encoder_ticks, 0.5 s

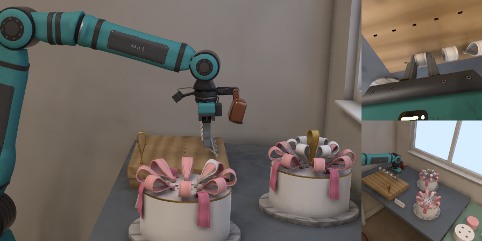R joints 24 6 97 0 73 -5, 673 -274 112, 5 -2 -100, 33 94 0, 22. Base. Camera 38 -1865 521, 32 93 -20, 95 -32 3
2324,2121,3157,2054,2875,1993,22,0,0,2048

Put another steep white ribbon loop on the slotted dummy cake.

2336,2110,3064,2047,2980,2098,19,0,0,2048
